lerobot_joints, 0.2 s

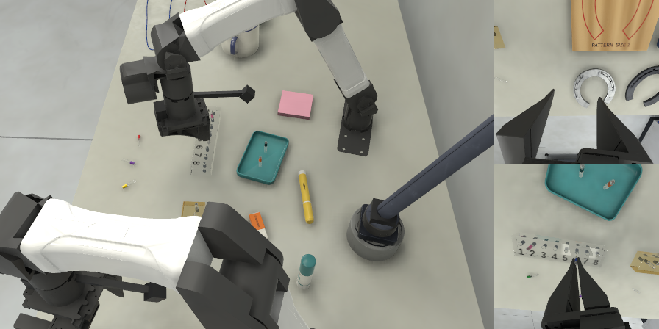R joints 30 29 80 70 90 -1, 371 -124 64, 0 0 -100, -51 86 0, 5. L joints 1 22 79 77 90 0, 394 296 113, 2 1 -100, 2 100 1, 75. Camera 133 476 806, 15 -59 -80, -97 -24 0
{"right_j1.pos": 29.7, "right_j2.pos": 29.3, "right_j3.pos": 80.5, "right_j4.pos": 70.0, "right_j5.pos": 90.1, "right_j6.pos": -0.7, "right_grip.pos": 7, "left_j1.pos": 0.9, "left_j2.pos": 22.3, "left_j3.pos": 79.4, "left_j4.pos": 77.0, "left_j5.pos": 90.4, "left_j6.pos": -0.2, "left_grip.pos": 100}

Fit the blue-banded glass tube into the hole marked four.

{"right_j1.pos": 27.8, "right_j2.pos": 28.3, "right_j3.pos": 81.0, "right_j4.pos": 70.2, "right_j5.pos": 90.1, "right_j6.pos": -0.6, "right_grip.pos": 4, "left_j1.pos": 0.9, "left_j2.pos": 22.3, "left_j3.pos": 79.4, "left_j4.pos": 77.0, "left_j5.pos": 90.4, "left_j6.pos": -0.2, "left_grip.pos": 100}
